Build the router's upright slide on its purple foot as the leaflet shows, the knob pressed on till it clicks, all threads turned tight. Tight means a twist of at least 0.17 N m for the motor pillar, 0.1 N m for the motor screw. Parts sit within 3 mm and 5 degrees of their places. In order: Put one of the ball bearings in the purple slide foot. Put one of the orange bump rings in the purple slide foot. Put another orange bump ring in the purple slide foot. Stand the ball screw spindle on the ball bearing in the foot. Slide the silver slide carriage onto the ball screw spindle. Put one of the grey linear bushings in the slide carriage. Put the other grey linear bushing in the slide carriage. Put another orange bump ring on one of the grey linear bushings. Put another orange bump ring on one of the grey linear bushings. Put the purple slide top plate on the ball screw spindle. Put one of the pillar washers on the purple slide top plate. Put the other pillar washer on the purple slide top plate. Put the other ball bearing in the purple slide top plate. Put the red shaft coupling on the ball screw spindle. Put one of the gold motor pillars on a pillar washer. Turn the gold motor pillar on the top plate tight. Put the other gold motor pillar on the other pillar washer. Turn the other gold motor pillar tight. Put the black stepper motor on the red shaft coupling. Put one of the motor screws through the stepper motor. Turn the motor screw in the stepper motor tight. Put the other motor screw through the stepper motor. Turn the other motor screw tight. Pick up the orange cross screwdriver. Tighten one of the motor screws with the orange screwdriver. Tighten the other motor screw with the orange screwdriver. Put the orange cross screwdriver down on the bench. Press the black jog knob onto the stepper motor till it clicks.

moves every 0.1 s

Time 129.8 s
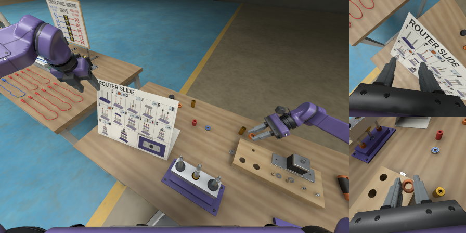C550 R589632334424565493490499600027e634570259 L420583358494594534598500518051e384539266 E500550

R442454473499485501500
R442454472499486501500
R441455472500486501500
R441457472500486500500
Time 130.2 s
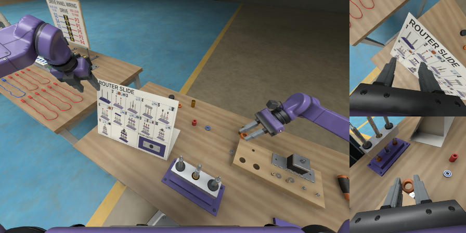C550 R572618326426565482476500597027e634568256 L420583358494594534598500518051e384539266 E500550

R440458472500486500500
R438463471499485500500
R436467470499486501500
R434474469499486501500
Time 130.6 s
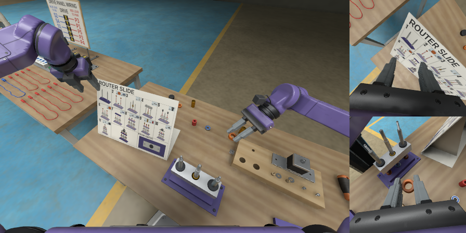C550 R554607317430565471462500592027e633564259 L420583358494594534598500518051e384539266 E500550

R432478469500486501500
R431482468500486501500
R431485468500486501500
R431487468500487501500
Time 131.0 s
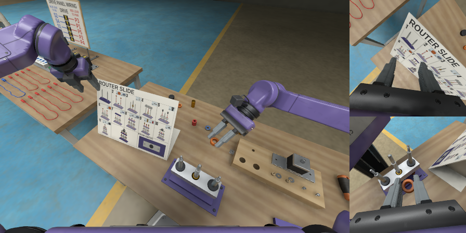C550 R533602308435565461449500586027e628557268 L420583358494594534598500518051e384539266 E500550

R431489468500487501500
R434491470500488501500
R439493472500488501500e462479538
R451497478500491501500
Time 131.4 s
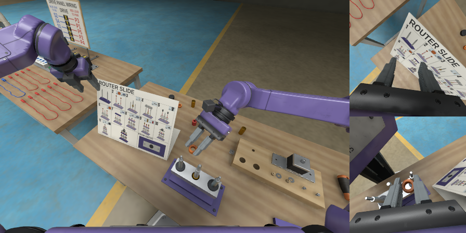C550 R514599299440565453438500578027e618550280 L420583358494594534598500518051e384539266 E500550

R464501484500493501500
R479503490
hold
R496501498
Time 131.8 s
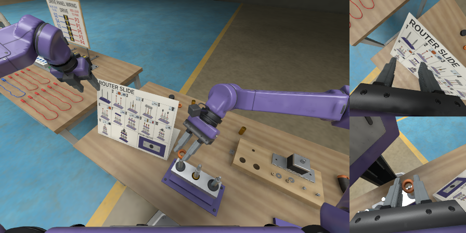C550 R507600296442565450434499575027e612547286 L420583358494594534598500518051e384539266 E500550

hold
hold
hold
R499507500
R499514500499500500500
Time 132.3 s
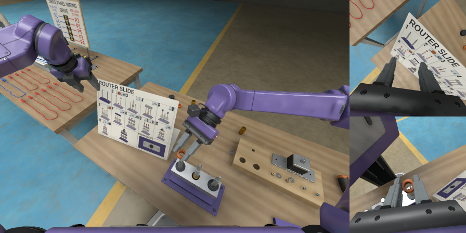C550 R507600296442564450434499575027e612547286 L420583358494594534598500518051e384539266 E500550

R499520500
R500522500
R500520500
R500516499
